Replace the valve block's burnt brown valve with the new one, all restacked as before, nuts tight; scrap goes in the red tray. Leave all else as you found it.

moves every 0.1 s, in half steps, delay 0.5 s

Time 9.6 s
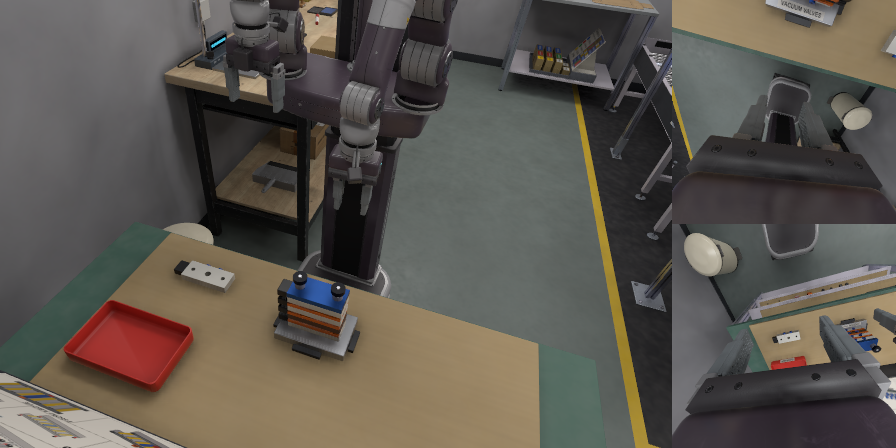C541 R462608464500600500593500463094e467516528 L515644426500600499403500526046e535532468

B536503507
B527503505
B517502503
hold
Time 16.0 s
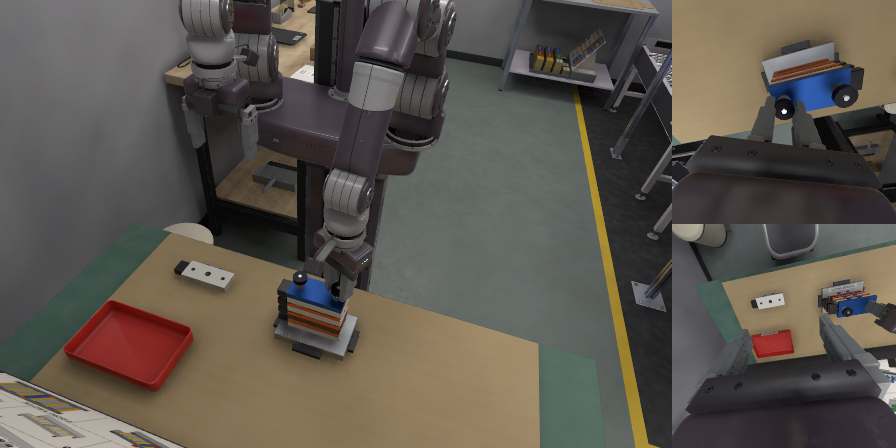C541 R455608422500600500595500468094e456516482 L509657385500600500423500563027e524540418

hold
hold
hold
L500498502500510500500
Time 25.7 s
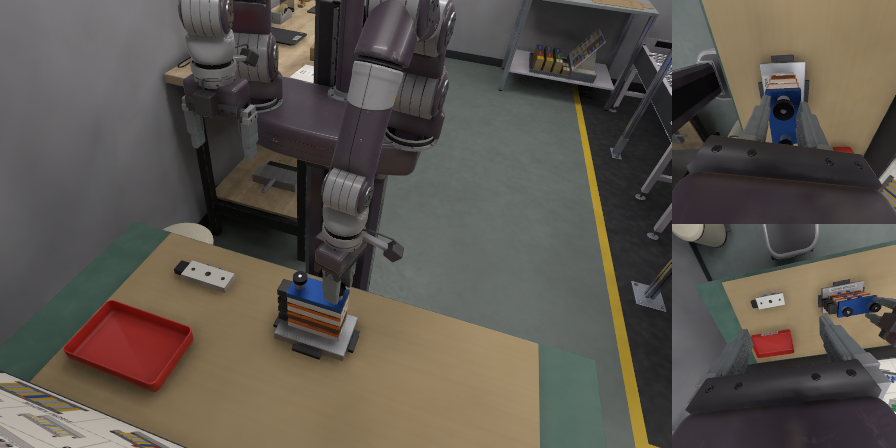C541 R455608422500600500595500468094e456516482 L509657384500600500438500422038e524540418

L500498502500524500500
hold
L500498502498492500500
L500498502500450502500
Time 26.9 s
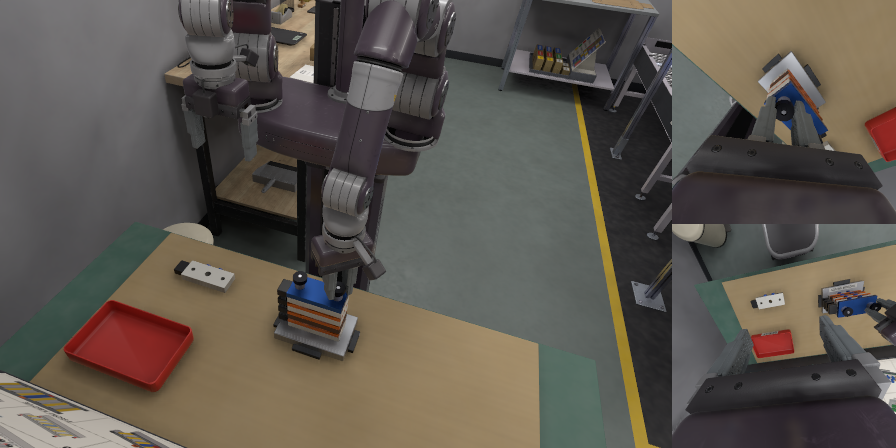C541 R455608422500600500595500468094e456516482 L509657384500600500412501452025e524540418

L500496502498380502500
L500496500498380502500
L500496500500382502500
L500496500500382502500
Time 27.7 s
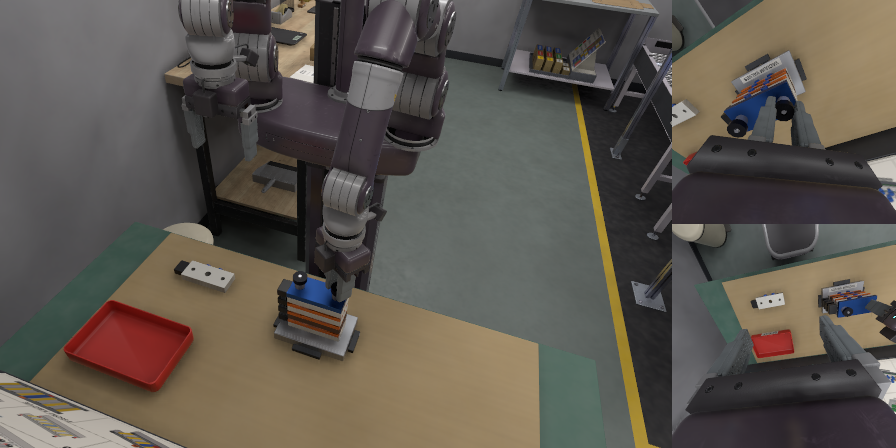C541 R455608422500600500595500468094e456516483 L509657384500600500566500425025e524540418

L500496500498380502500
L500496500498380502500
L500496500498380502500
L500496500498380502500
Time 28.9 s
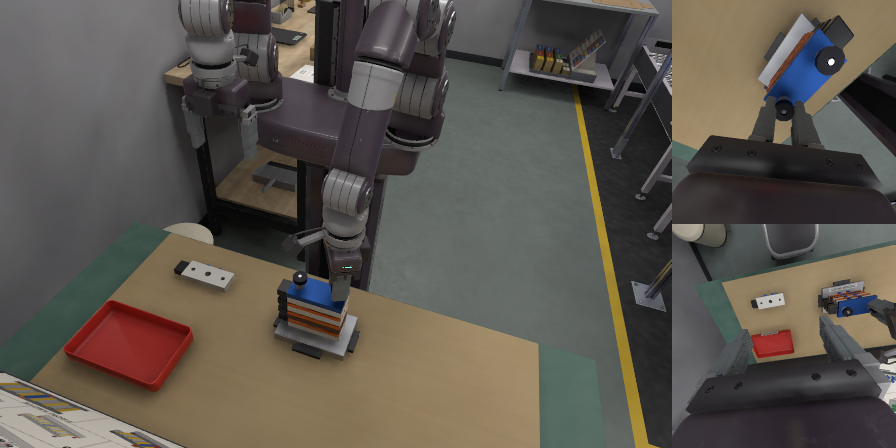C541 R455608422500600500595500468094e456516482 L509657384500600501473499596025e524541418

L500498502498500500500
hold
hold
R500506500500514500500 L500498502498500500513
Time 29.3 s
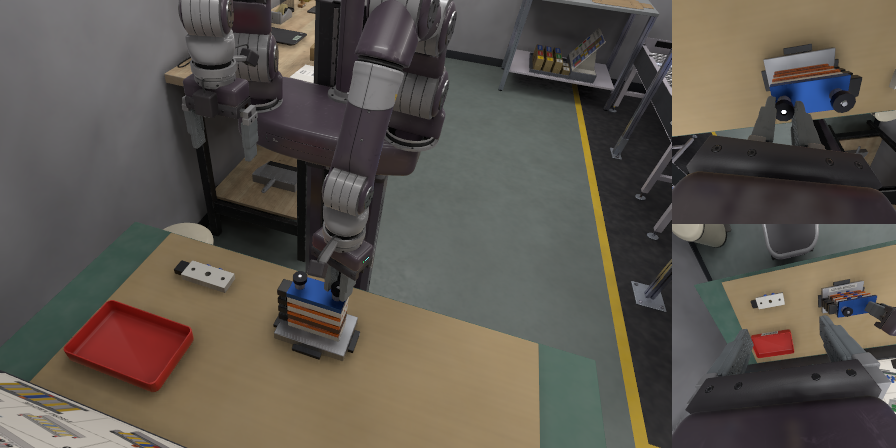C541 R455608422500600500595500468094e456516482 L509657384500600501420500560025e524540418

R502514496500532500491 L500498502498508500500
R502526490500556500500 L500498502500550500500
R501538486500578500485 L502498502500594498500
R503548484500596500500 L502498500500616498500
R505550482498606502492 L500498502500620500500
R503552482498612502500 L500498502500620500500
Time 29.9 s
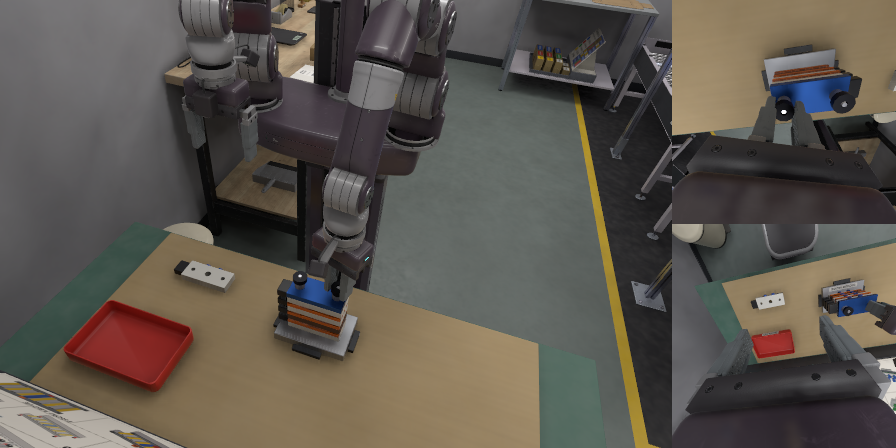C541 R455609421500600500593500464094e456516482 L509657384500600500420500560037e524540419

R503552482498612500492 L502498504500618500500
R503554482498612500500 L500498502500620500500
R505554482498610500492 L500498502500620500500
R505554482498610500500 L500498502500618498500
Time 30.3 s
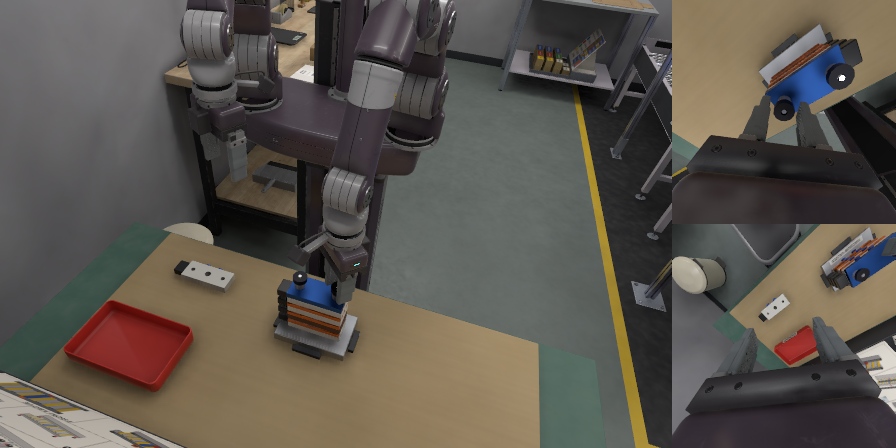C541 R455617418500600500561500421077e456519475 L509657384500600500466500594038e524540419

R503552482498610500493 L500498502500618498500
R503548482498602500500 L500498502500620500500
R503542484498590500500 L500498502500620500500
R504530490498566502500 L500498502500618500500
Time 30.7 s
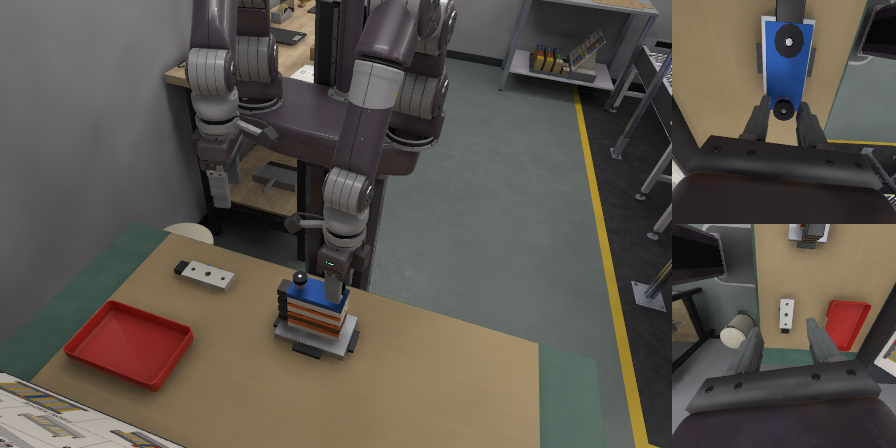C541 R456629414500600500482500402061e456523464 L509657384500600500553500585038e525540419

R502520496500542502500 L500498502500620498500
R500508498498520500500 L502498502498620498500
R500502502498506500497 L500498502500612500462
R500498502500500500497 L500498504500570500500
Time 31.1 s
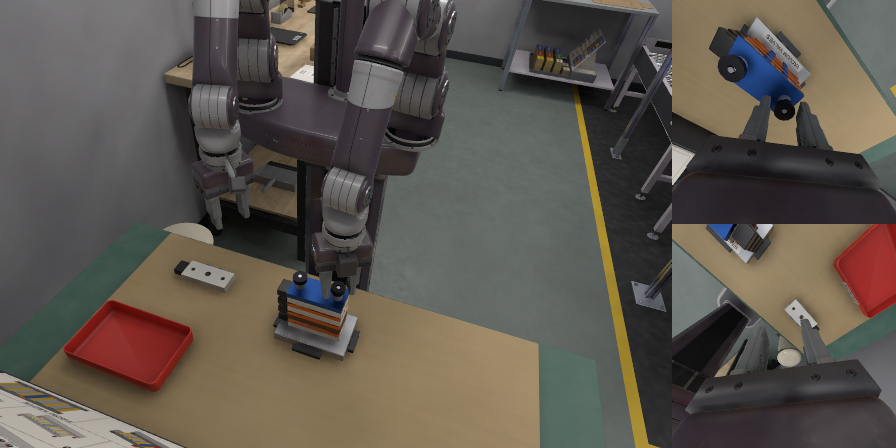C541 R456641409500600500416500445046e457530455 L509657384500600500599500512038e524540419

hold
hold
L500498502500492500500
L500498502500450500500
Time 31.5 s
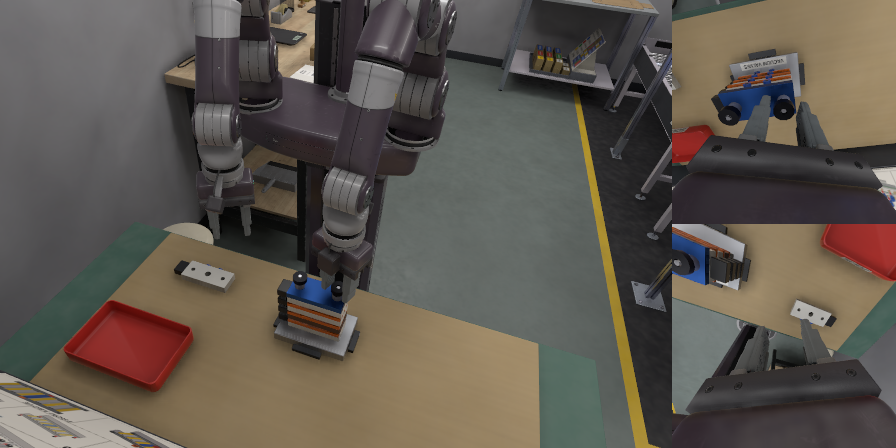C541 R457646407500600500402500478046e457533451 L509657384500600500571500430038e525540419

L500498502500406500500
L500498502500386500500
L500498502500380500500
L500498502500378502500
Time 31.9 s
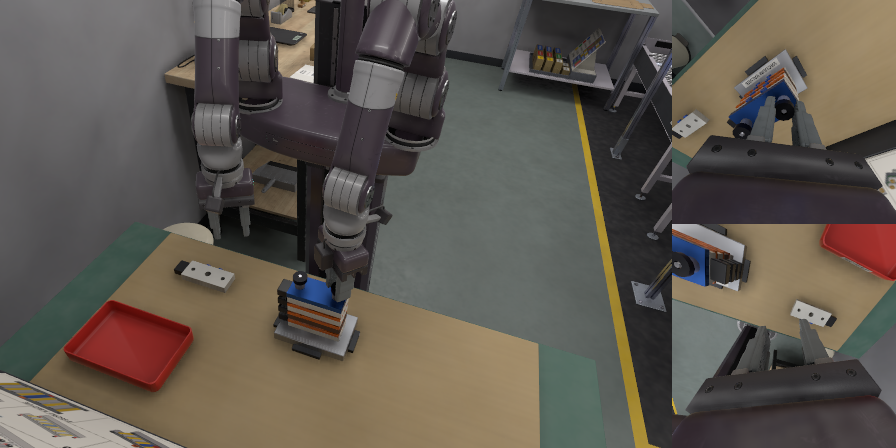C541 R457646407500600500402500478043e457533451 L509657384500600500546500411027e525540419

L500498502500380502500
L500498502500380502500
L500498502500380502500
L500498502500382502500
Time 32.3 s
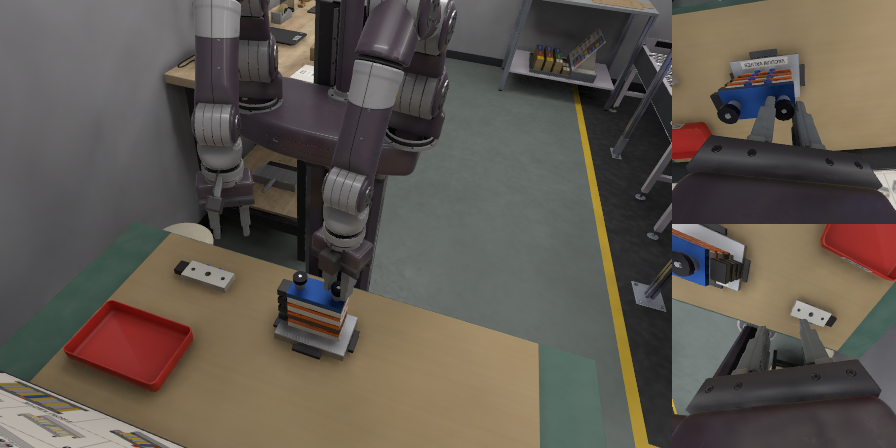C541 R457646407500600500402500478043e457533451 L509656384500600500587500451027e524540419

L500498502500380502500
L500498502498380502500
L500496502498380502500
L500494502498380502500
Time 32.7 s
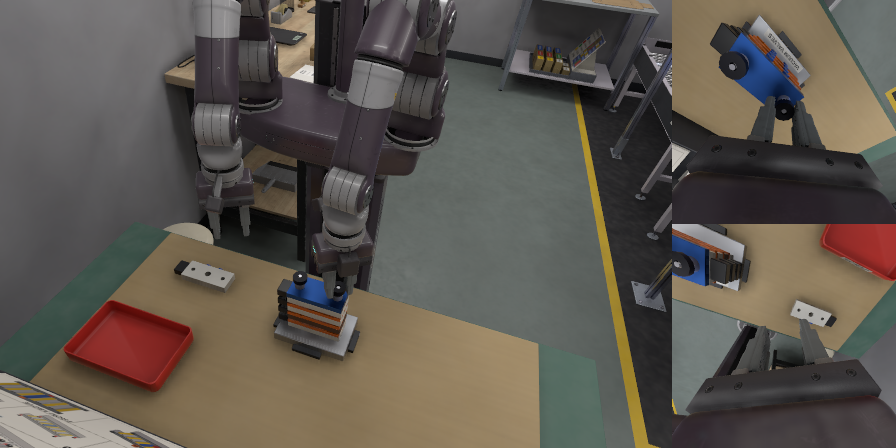C541 R457646407500600500402500478043e457533451 L509656384501600500592500539027e524540419

L500494502500382500500
Re500500500 L500496502500382500500e498496494
L500496502500390500500
L500496502500430500500
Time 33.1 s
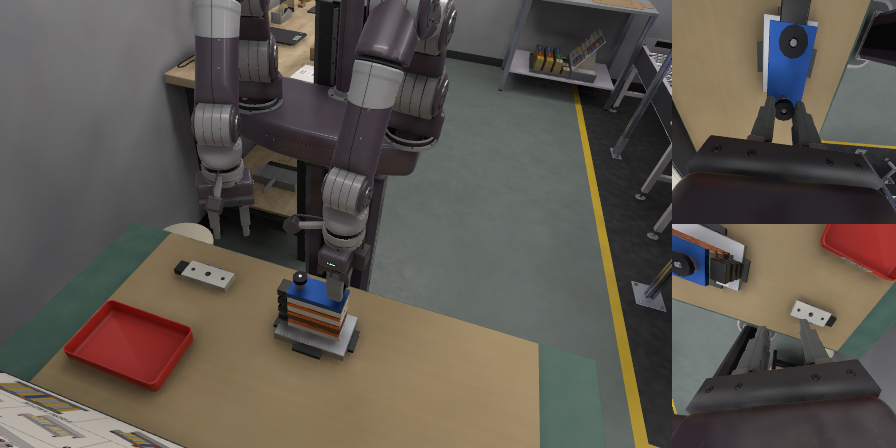C541 R457646407500600500402500478043e457533451 L509656384500600500528500596027e524540419

L500498502500474500500
hold
hold
L500490502
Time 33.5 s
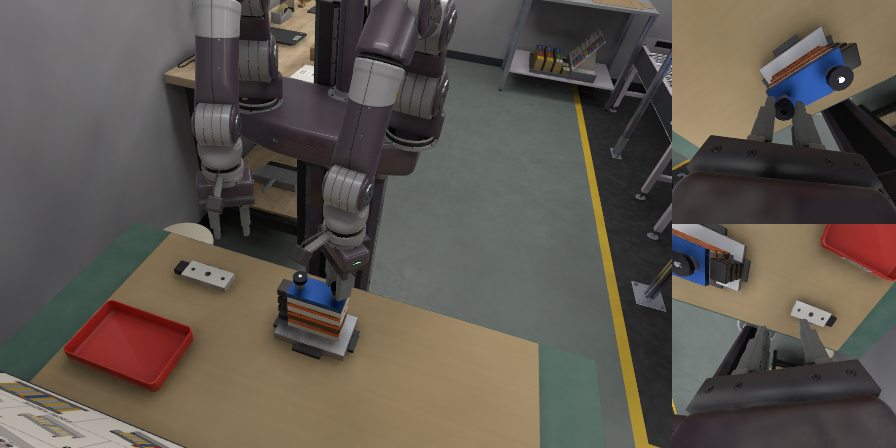C541 R457646407500600500402500478043e457533451 L509656384500600500442500582027e525539419

L500482502
L506472498
L514466491
L529472477
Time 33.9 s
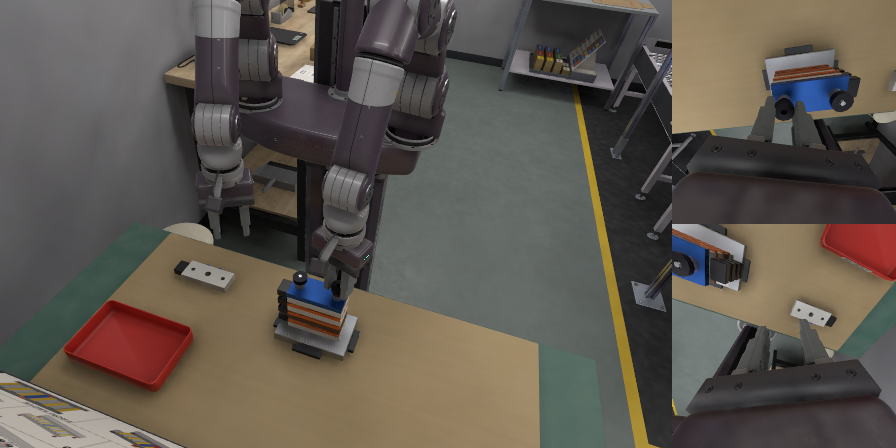C541 R457646407500600500403500478043e457533451 L509656384500600500420500560027e524539419

R502498502 L547484460500498500500
R510498498500498500500 L562506446
R522498491500494500500 L570530439498498500500
R539498483500490500500 L564558444498496498500
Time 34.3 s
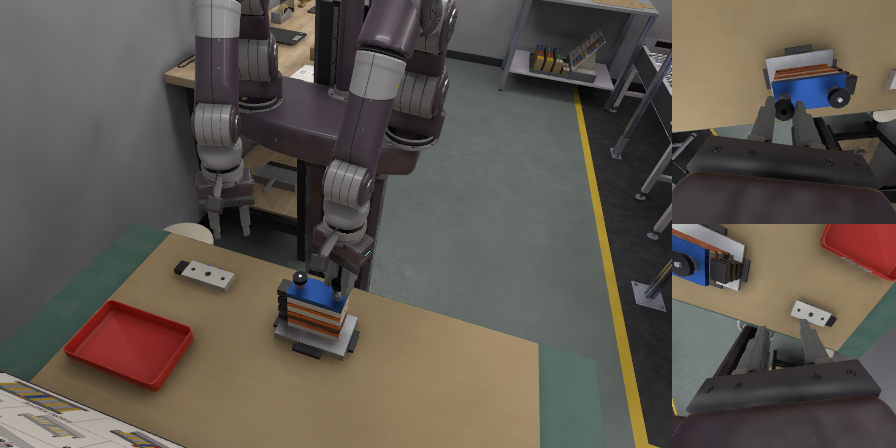C541 R457646407500600500403500478043e457533451 L510652384500600500420500560027e525537420

R555498476500486500500 L552578454
R565498470498482500500 L541594464
R573498467498480498500 L535604473
R575498465500480498500 L531606475
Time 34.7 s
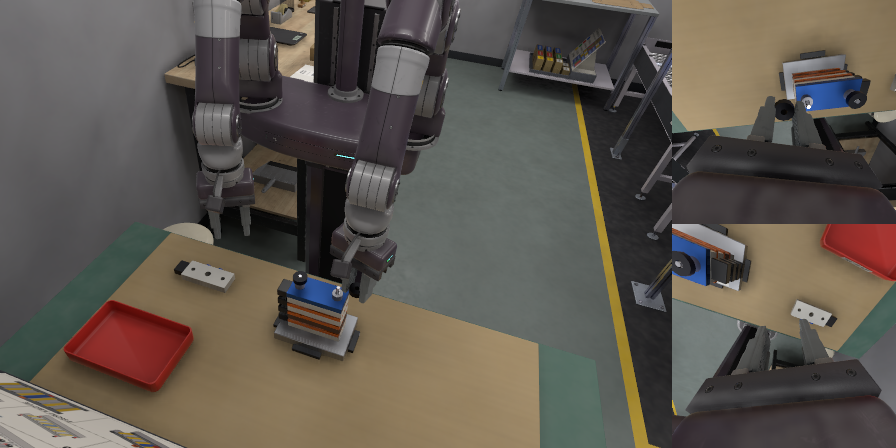C541 R458646407500600500403500477043e457533451 L519649376499600501419499559027e531537417

R573498465500482500500 L527598477498498500500
R569498467498482498500 L519578483
R561498474498484498500 L512558492
R543498482498488498500 L504538498
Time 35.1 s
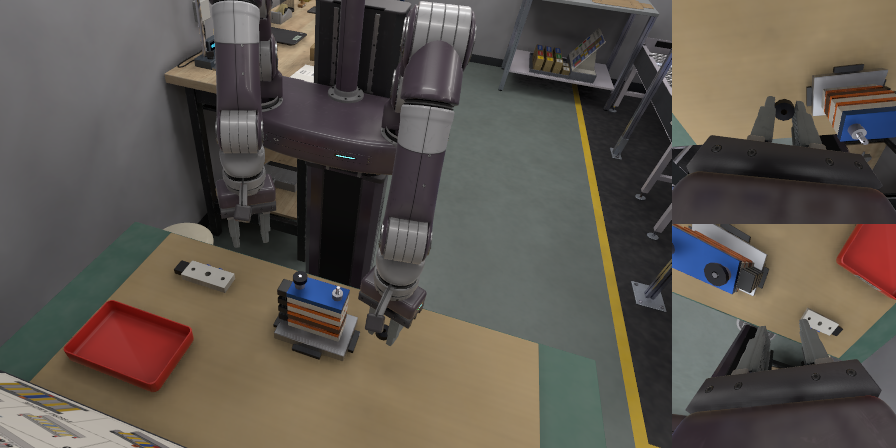C541 R468646402499600500405499468043e463535448 L530665365500600501418499558027e536551405

R526498489500492498500 L500520502
R512498496 L498510502
L498504502
hold
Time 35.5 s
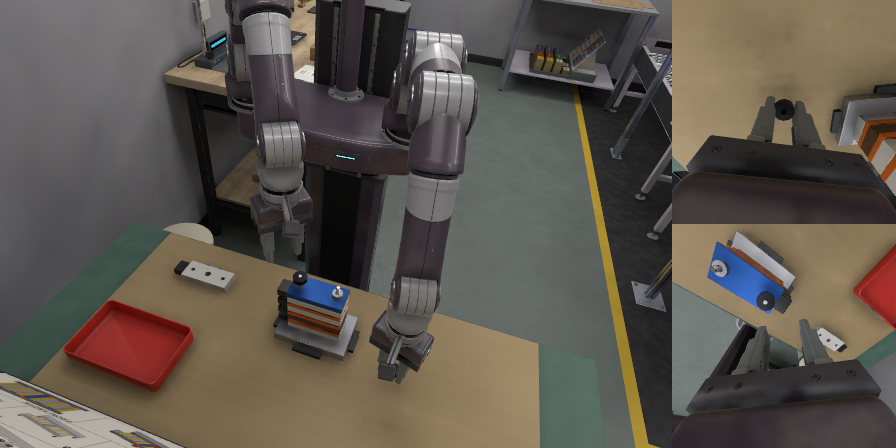C541 R484646394499600500411499454043e471540443 L536686360500600501418499557027e540569396

L498500502
hold
hold
hold
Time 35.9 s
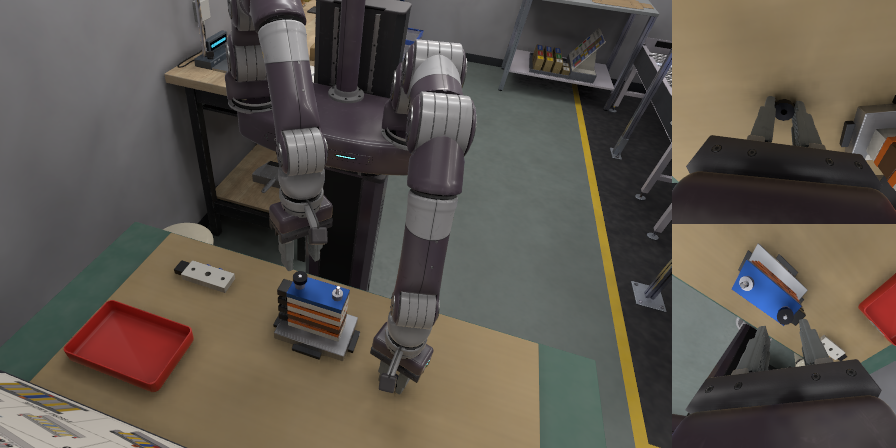C541 R491646391500600500414500449043e475542441 L537692359500600500418500557027e540574394

hold
hold
R496498502
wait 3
R498506500
R498518498
R498530496500502500500
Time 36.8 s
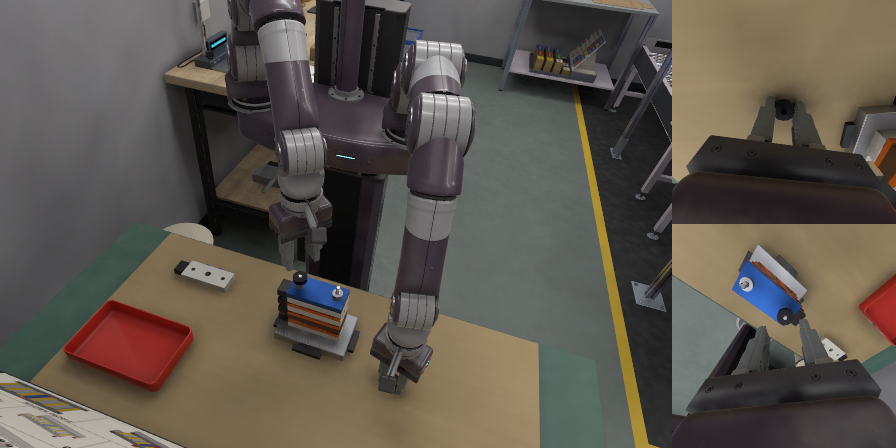C541 R491646391500600500414500449043e475542441 L537692359500600500418500557027e540574394

R498538496
R498540498
R498534500498500500500
R498524502
R500514504
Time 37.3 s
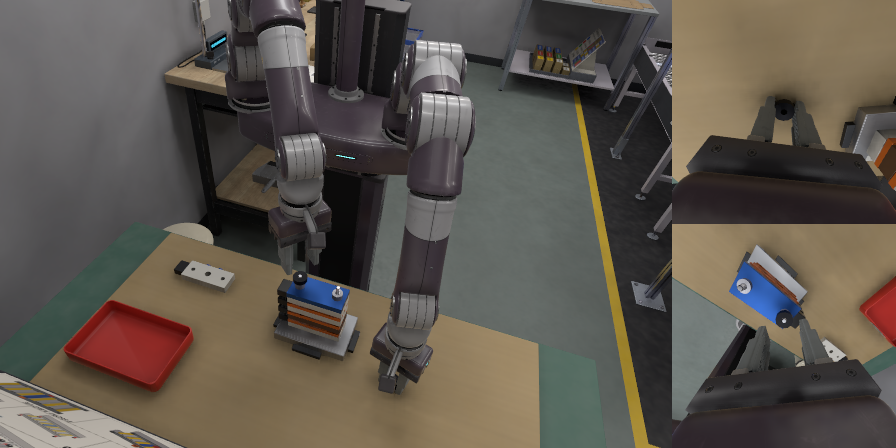C541 R491648390500600500414500449043e475544440 L537692359500600500418500557027e540574394

hold
R498500502
hold
R498498502500500500460
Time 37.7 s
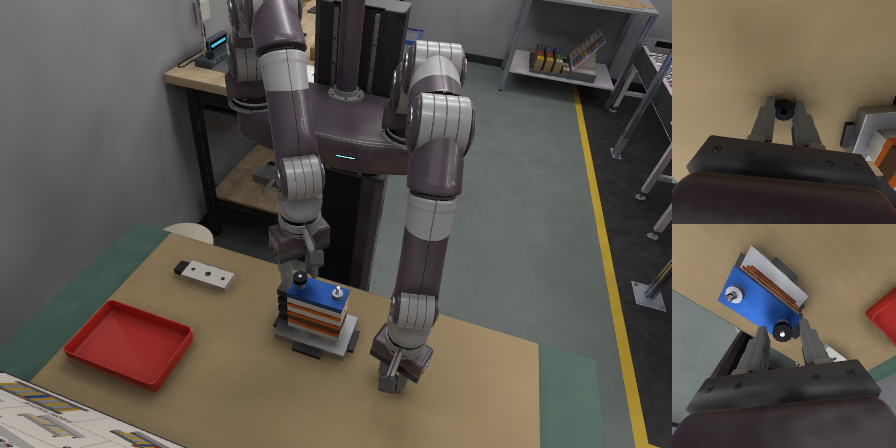C541 R491657389500600500414500450043e476549437 L537692359500600500418500557027e540574394

R500498502500500500460
R496498500500500500473
hold
hold
hold
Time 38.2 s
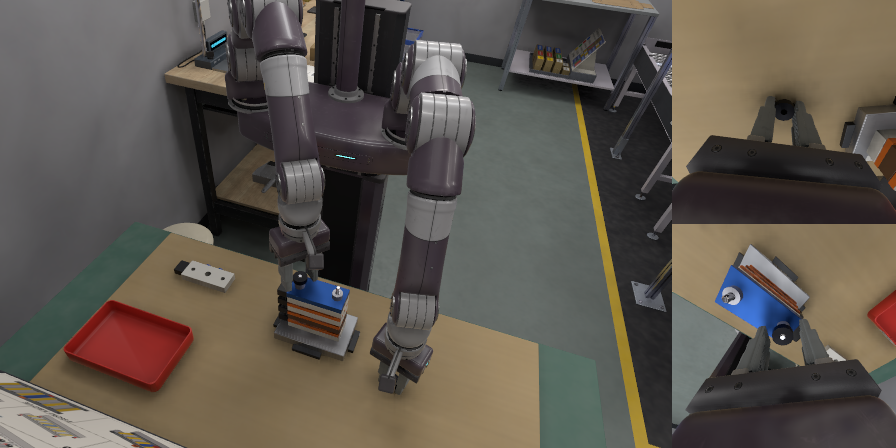C541 R491658389500600500414500450043e476550436 L537692359500600500418500557027e540574394

R496498500498450500500 L500500502500500500519
R496498500500400500500
R496498500500382500500 L498494502
R496498500500380500500 L498482502
R496498500500378498500 L502464506
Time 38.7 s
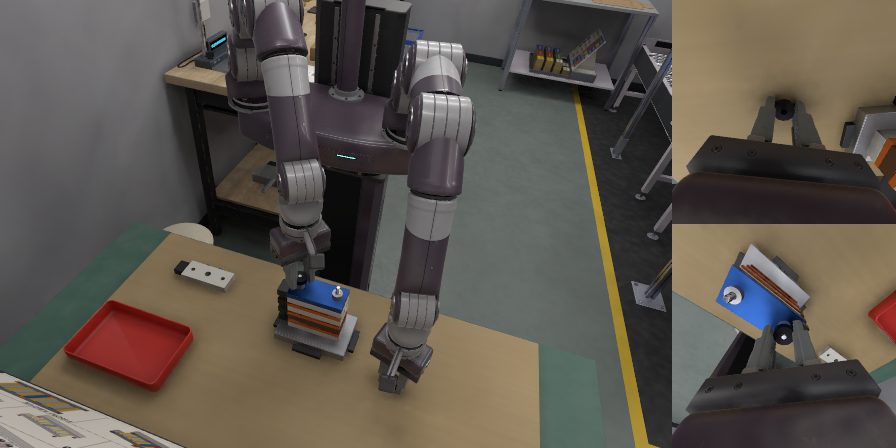C541 R491658390500600500414500450026e476550436 L537692359500600500418500557027e540574394

R496498500500378498500 L510448510
R496498500500378500500 L523432515
R496498500500380500500 L535418523
R496498500500380500500 L543412528
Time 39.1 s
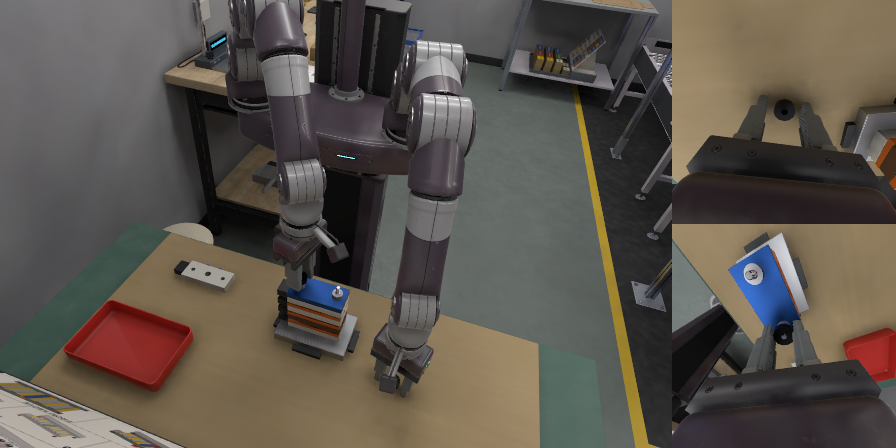C541 R491658390499600500455500411026e476550436 L537692359500600500418499557046e540574394

R496498500500378500500 L545416528
R496498500500378500500 L537436523
R496498500500380500500 L523460517
R496498500500380500500 L510480510
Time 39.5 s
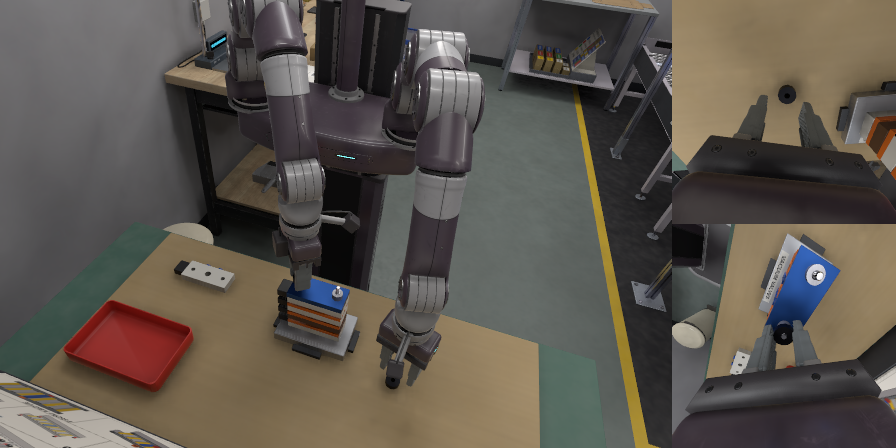C541 R491658390500600500542500409026e476550436 L540682361500600500418500557046e542564397

R496498500500378500500
R496498500500378500500
R496498500500378500500
R496498500500380500500
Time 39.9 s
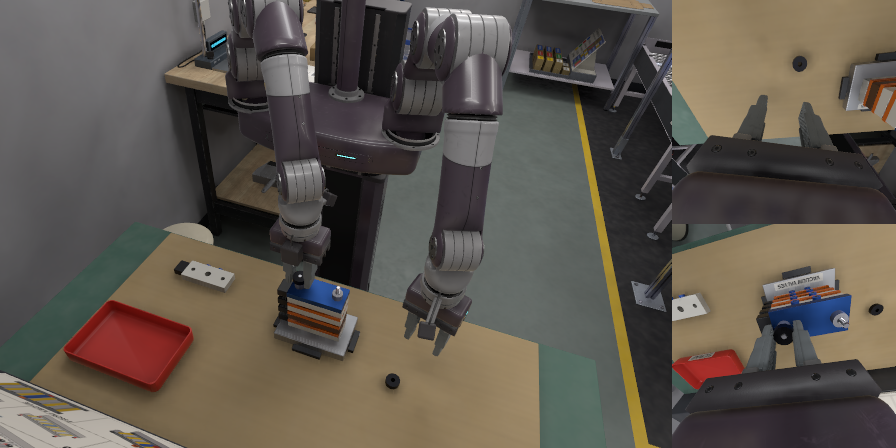C541 R491658390500600500597500477026e476550436 L549665366499600499418500557046e548550405

R496498500500380500500
R496498500500378500500
R496498500500378500500
R496498500502378500500
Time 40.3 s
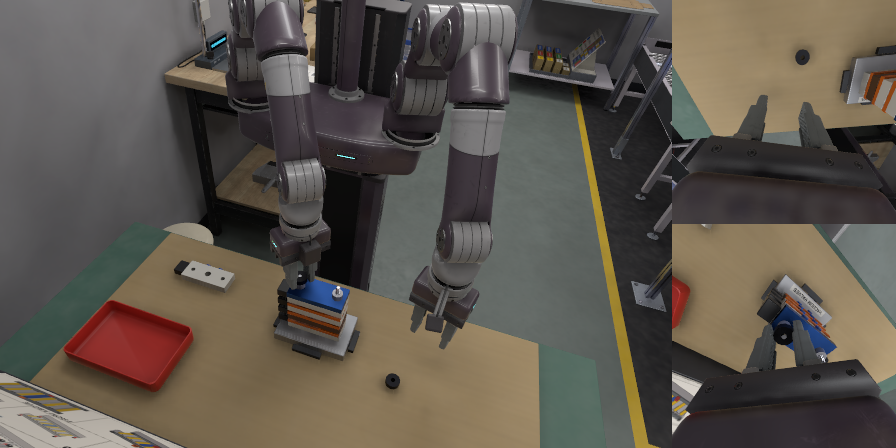C541 R491658390500600500579500561026e476550436 L550663367499600500418499557046e549548406

R496498500502380500500
R496498500500380500500
R496498500500378500500
R496498500500378500500
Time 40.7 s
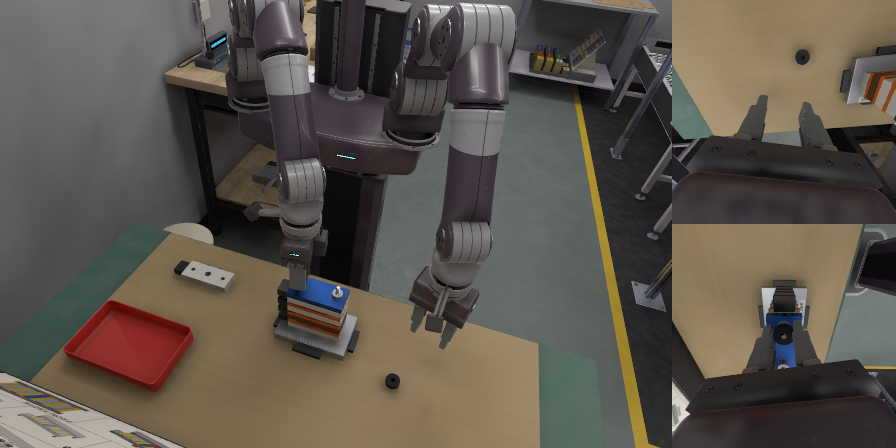C541 R491658390500600499502501600026e476550437 L550663367500600500418499557046e549548406

R496498500500386500500
R496498500500430500500
R496498500500474500500
hold
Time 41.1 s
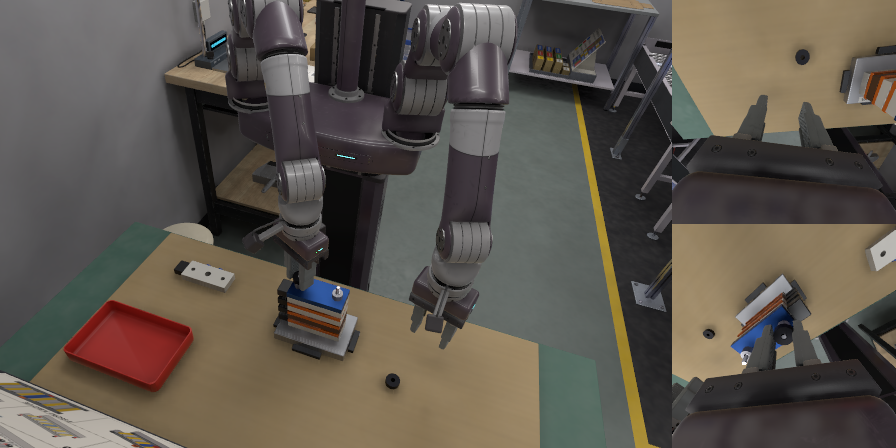C541 R491658390500600500423500564026e476550437 L550663367500600500418499557046e549548406

hold
hold
hold
L496498502
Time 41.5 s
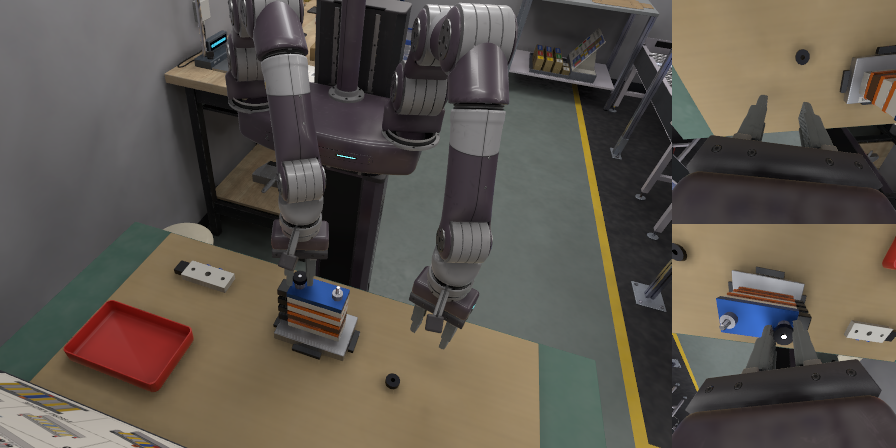C541 R491658390500600500400500494026e476550437 L550663367500600500418499557046e549548406

L494498502
hold
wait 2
R496498500500500500511 L500496488492514498500
R496498500500508500500 L501494474486530497503
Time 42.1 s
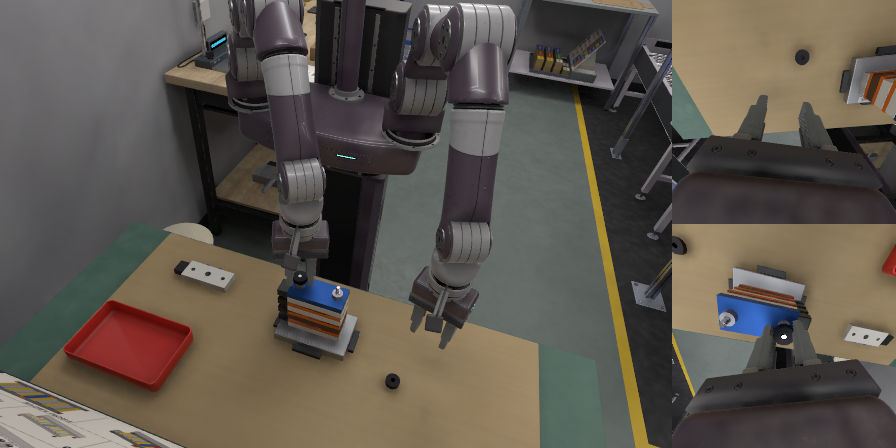C541 R491658390500600500400500492026e476550437 L550663367500600500418499557046e548548406

R498498502500550500500 L501492464482544495500
R500498504498594500500 L504492456476554493500
R500498504498614500500 L510490442470570487500
R500498504500618500500 L513486429465582479500
R500498502500620500500 L515486427465580473500
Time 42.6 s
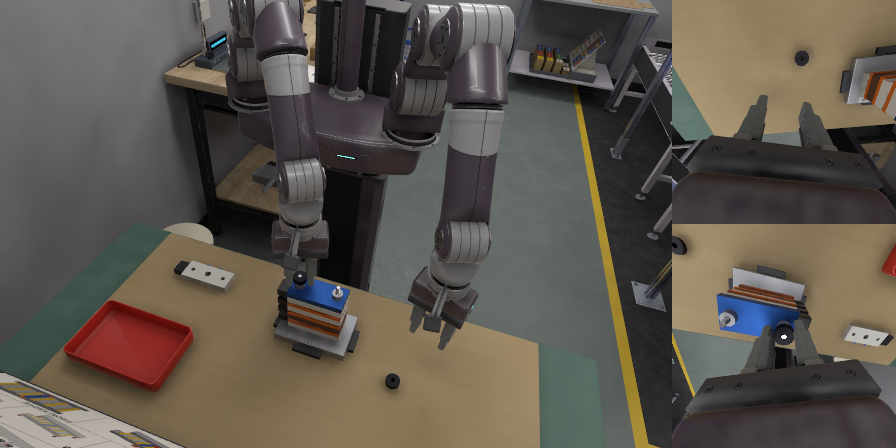C541 R491658389500600500400500492037e476550436 L550663365500600498420501560046e548548406

R498498502500618500500 L517488431465574469503
R498498502500612500500 L522488435467570465500
R498498502500604500500 L524484439469566461500
R500498504500604500500 L526482441468562457500
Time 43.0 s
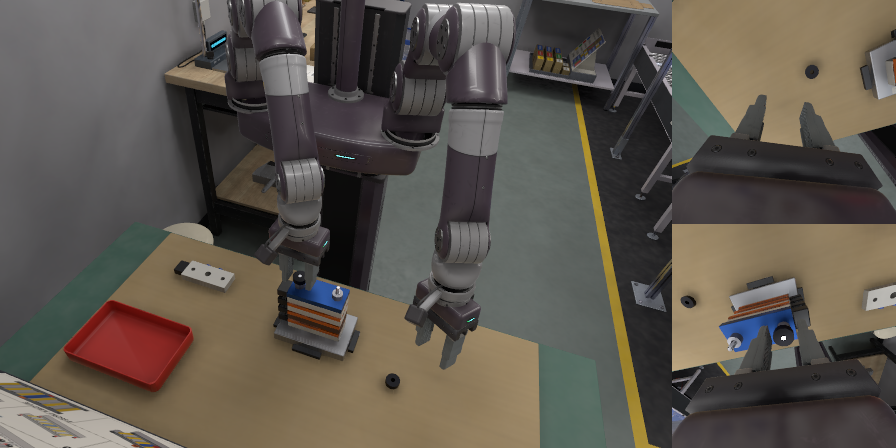C541 R491658389500600499412500548037e476550437 L551662355501598481452517586049e549548407

R500498506500610500500 L528482447468558453500
R500498504500614502500 L530482449470556447500
R498498500500616502500 L530482447472558441503
R498500500500600500500e502498496 L524484457476550447500
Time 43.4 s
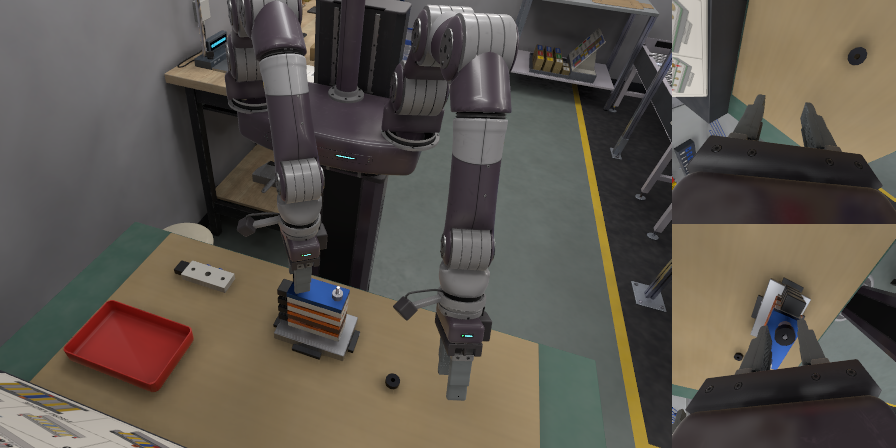C541 R491658389500600500471500596037e476550437 L554660341503591459504541591052e550551406

R498500502500570500500 L515488473483534463500
R498498504500548500500 L505490484487524472500
R498498504500538500500 L502490490491520476500
R498498504500538500500 L504490490491518478500
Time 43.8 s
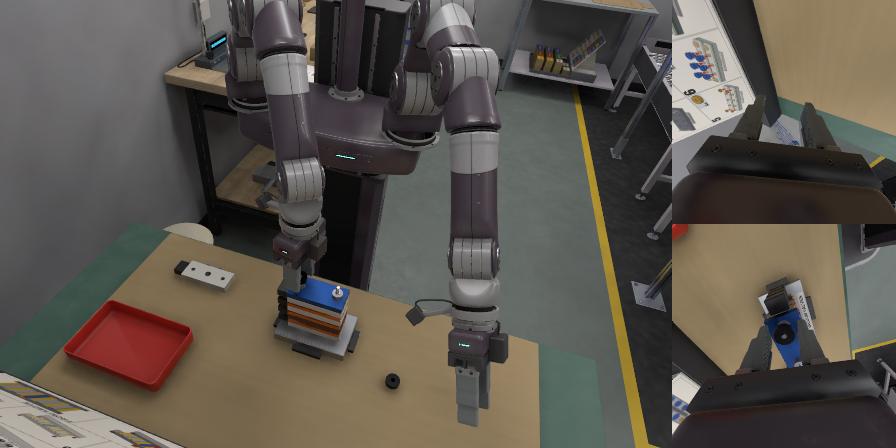C541 R491658390500600500558500581037e476550437 L561657327507576435563547562052e551567417

R498498502498538500500 L504492490491518478500e504518500
R500498502498554500500 L499494486489526470500e504510492
R500498504500584500500 L495488480484540455500e507506486
R500498502500608500500e500502496 L487486474480552441500e511502476
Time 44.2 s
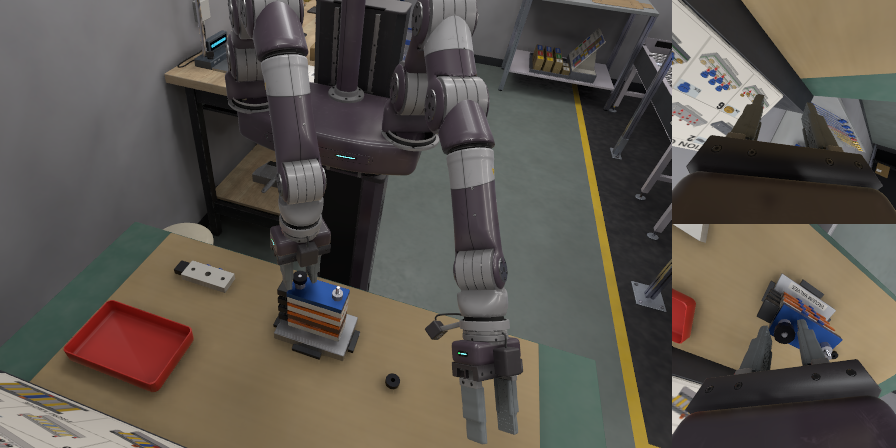C541 R491658389499600500593501536037e476550436 L564656320507564424589530534055e552579421

R498500502500618500500e500506498 L477490479478558435500e511500472
R498498502498620500500 L469490483476560433503e513506476
R498496504498620500500 L462494489473562431500e513514479
R500498504500620500500 L452498496471564431500
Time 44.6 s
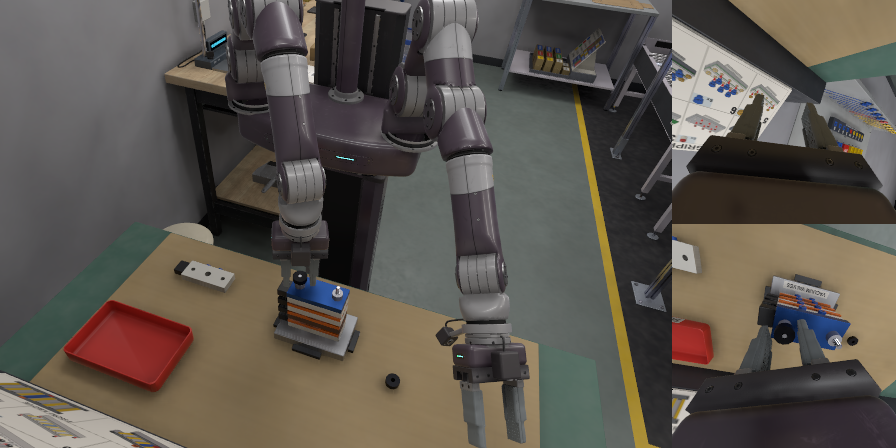C541 R491658389499600500600501503037e476550437 L565655317506558419598514517055e553582421

R500498502500620500500 L444500504470566433500
R498498502498620500500 L440504512470566437500
R498498504498620500500 L441508520470562443500
R498498504500620500500 L441512530468560445503
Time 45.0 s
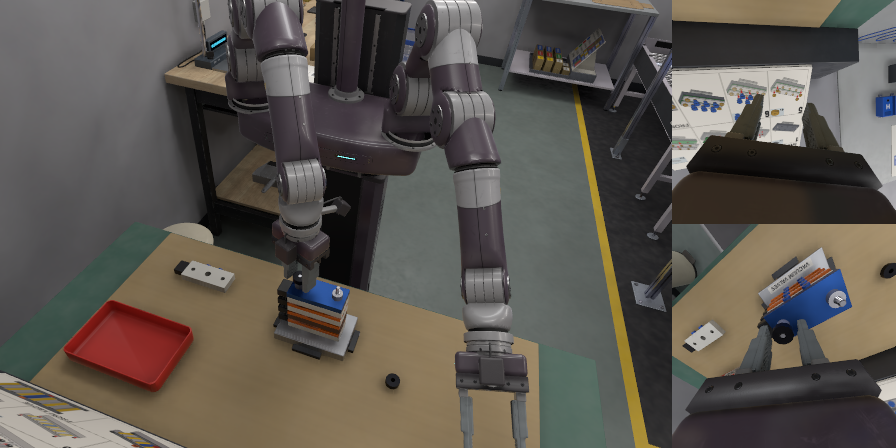C541 R491658389499600500568500427037e476550437 L561652311493544410592468478058e555583416

R500498502500620500500 L438516542462566445500e512526488
R500498502498596500462e500502498 L434522552458572446500e513524483
R500498504498548500500 L436526560456572450500e513524483
R498498502500492500500 L442528568456570456500
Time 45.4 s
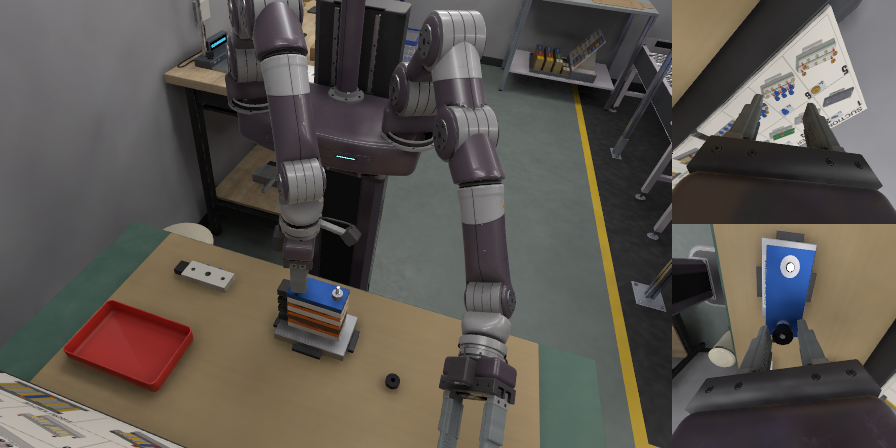C541 R491658389500600500485500401037e476550437 L550653311469533411547424455058e557588414

R498498502500432500500 L453526572459564463500e511522486
R498498502500394500500e502496492 L459524576459564467500e510520488
R498498502500380500500 L463528583455566472500e510524488
R498498502500380500500 L469530593449572476503e511524484
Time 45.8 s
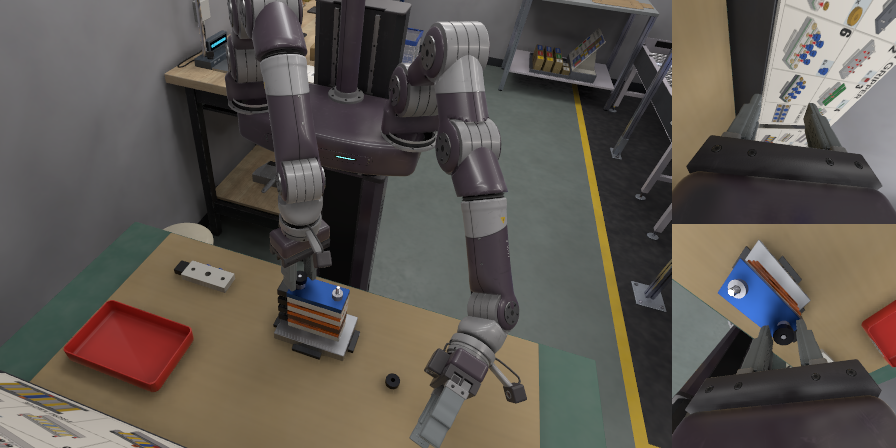C541 R491658389500600500417500444026e476550437 L537656318442529424492405470061e559593412

R498498502500380500500e500502498 L476530605445576480500e510530490
R498498502500380500500 L484522609441578486500e508526490
R498498502500380500500e500500498 L492516608442574494500e510522488
R498498500500380500500e500500498 L500510604442570504500e508528492
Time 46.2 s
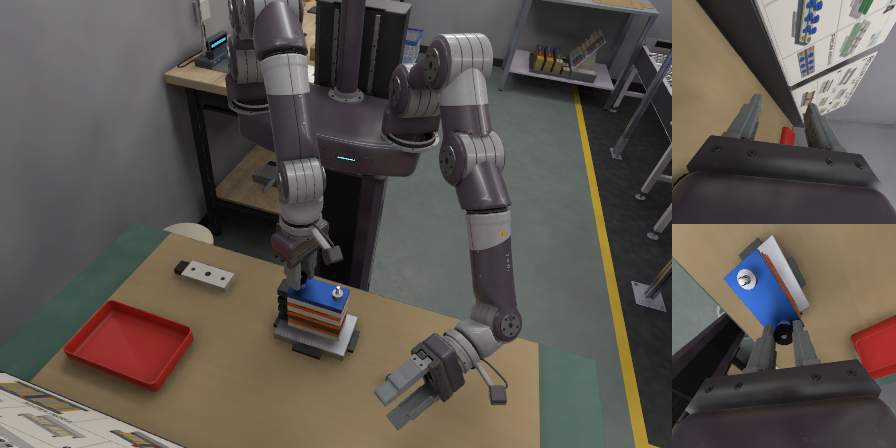C541 R491658389500600500444500417026e476550437 L526662333419529449459410514061e561597410

R498498500500380500500e500498496 L508498600439568516500e508526492
R498498500502382500500 L509490586439560524503e506522490
R498498500502382500500 L508480564447546528500
R498498500500380500500e500502498 L506480544459532528500e502514492
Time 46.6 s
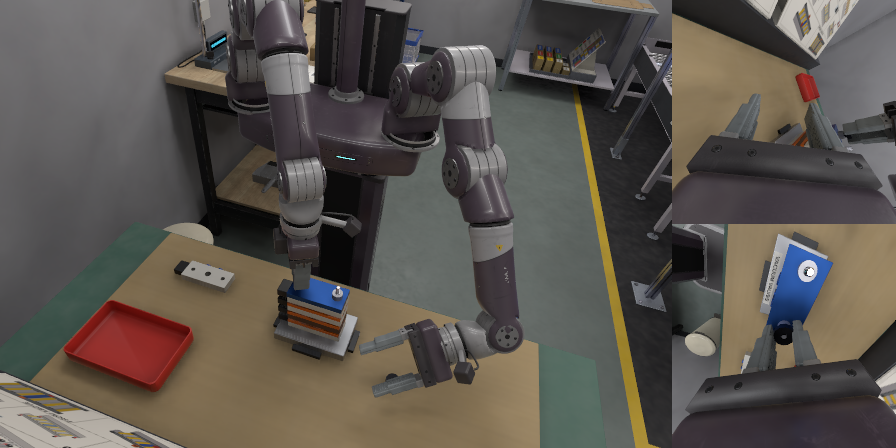C541 R491658390500600499530500405026e476550437 L521668353405528485469433568064e563602408

R498498500498378500500 L501486528471520521500e502508490
R500498500500380498500 L495500518482512513500
R500498500500380498500 L490514512492506506500
R500498500500382500500 L488524506
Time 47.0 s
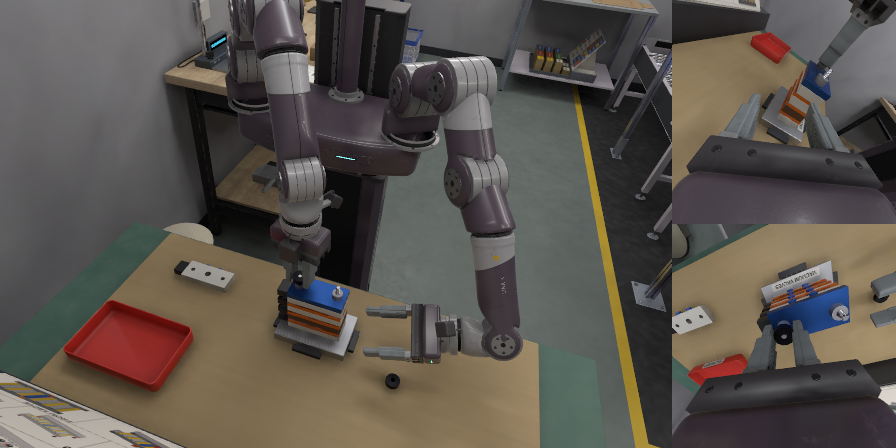C541 R491658390500600500593500464026e476550436 L522668373404520519513473595067e565606407

R500498500500380500500 L486528507
R500498500500380498500 L488526506
R500498500500380498500 L492518504
R500498502500380500500 L494510502
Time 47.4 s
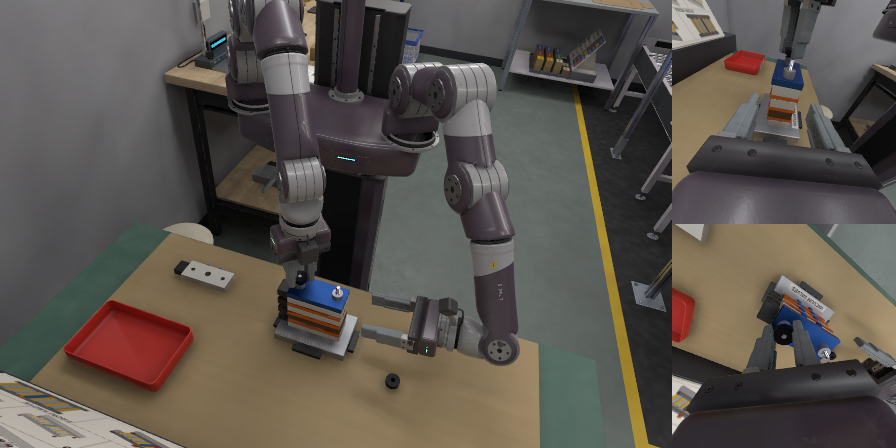C541 R491657390500600500586500551026e476550436 L523666379406511531531499595067e565608406

R500498502500380500500
R500498502500382500500
R500498502500380500500
R500498502500380500500
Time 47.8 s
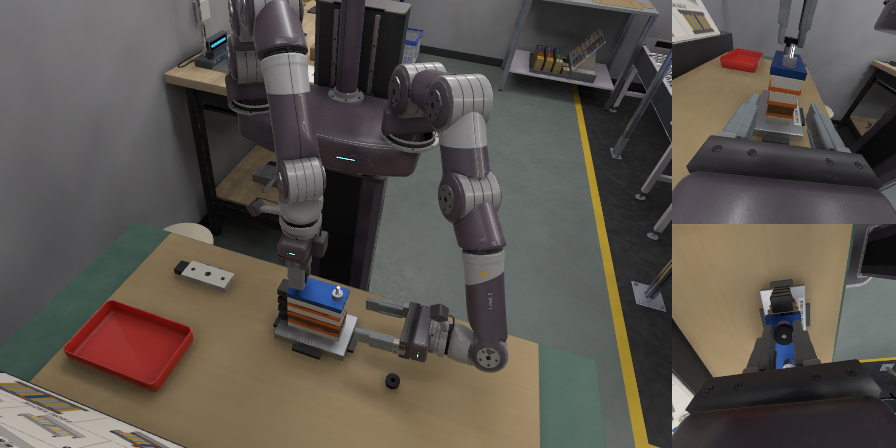C541 R491657390500600500514500599026e476550436 L520672380406510532532500595067e563614405

R500498502500380500500
R500498502500402500500
R498498502500450500500
R498498502500486500500
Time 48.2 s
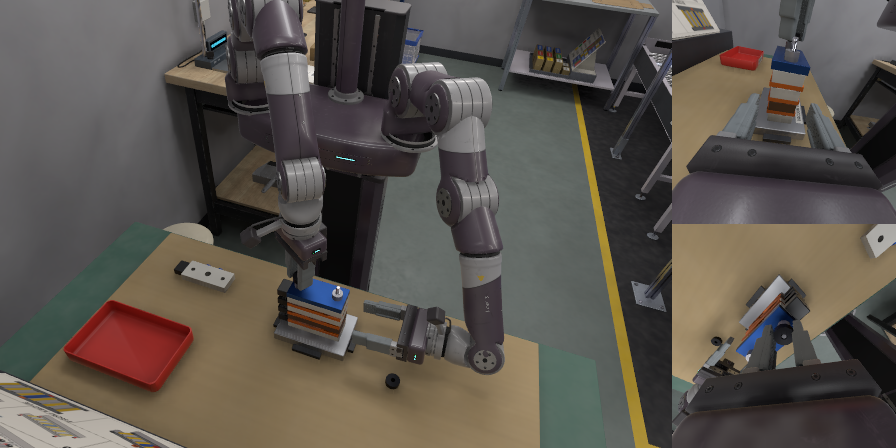C541 R491657389500600500432500573026e476550437 L520673380406511532532500595067e563615405

hold
hold
R498498502500500500512 L492498504
R498498502500508500500 L486496509
